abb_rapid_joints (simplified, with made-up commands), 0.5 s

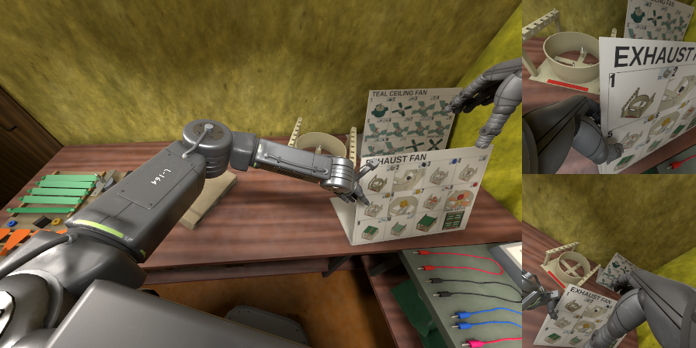R joints -8 132 33 117 109 -61 49, 458 -241 1251, 0 0 -100, 100 0 0, 81, tips 13 -10 103, 18 89 104, 3 90 105, -11 90 102, -24 88 86. L joints 84 2 -103 84 57 -46 139, 504 -204 950, -14 -78 -62, -84 -24 49, 30, tips 12 -18 104, 18 -61 106, 3 -61 105, -10 -61 102, -23 -63 92. Torso joints 751. Base. Head 14 49. Camera 130 17 1418, 64 16 -75, 24 -97 0
T_ROB_R: MoveAbsJ [-8.1,131.7,32.8,116.7,108.8,-60.8,48.9], v10, fine, tool0;
T_ROB_R: g_MoveTo 80.6;
T_ROB_R: Set_thumb [12.5,-10.4,103.3];
T_ROB_R: Set_index [17.7,89.0,104.3];
T_ROB_R: Set_middle [3.3,89.6,105.3];
T_ROB_R: Set_ring [-10.5,89.9,102.2];
T_ROB_R: Set_little [-23.7,87.8,85.8];
T_ROB_L: MoveAbsJ [84.1,2.3,-103.2,84.3,57.4,-46.1,139.1], v10, fine, tool0;
T_ROB_L: g_MoveTo 30.3;
T_ROB_L: Set_thumb [12.4,-17.7,103.9];
T_ROB_L: Set_index [17.9,-60.5,105.6];
T_ROB_L: Set_middle [3.4,-60.8,105.2];
T_ROB_L: Set_ring [-10.1,-60.9,101.9];
T_ROB_L: Set_little [-23.4,-62.8,92.1];
Set_torso [750.5];
Set_base [0.0,0.0,0.0];
Set_head [14.2,48.7];

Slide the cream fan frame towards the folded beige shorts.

T_ROB_R: MoveAbsJ [-8.0,131.8,33.0,116.3,109.2,-61.1,48.5], v10, fine, tool0;
T_ROB_L: MoveAbsJ [89.2,14.6,-105.1,97.6,59.6,-46.9,135.9], v150, fine, tool0;
T_ROB_L: g_MoveTo 29.9;
T_ROB_L: Set_thumb [12.4,-17.8,103.9];
T_ROB_L: Set_middle [3.3,-61.0,105.2];
T_ROB_L: Set_ring [-10.1,-61.0,101.9];
T_ROB_L: Set_little [-23.4,-63.0,92.1];
Set_torso [747.7];
